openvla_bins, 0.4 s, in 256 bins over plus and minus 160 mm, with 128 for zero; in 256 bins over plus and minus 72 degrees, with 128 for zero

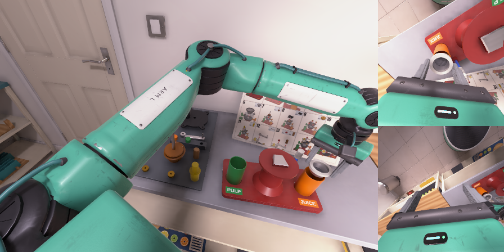R 494 182 67, 0 77 64, -81 -38 45, 110. L 398 120 511, 1 77 64, -64 -49 59, 58. Base. Head 36 40. Camera 565, 0 -77 -64

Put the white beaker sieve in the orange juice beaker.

128 128 128 128 128 128 255 127 128 128 128 128 128 113 128 128 128 128 128
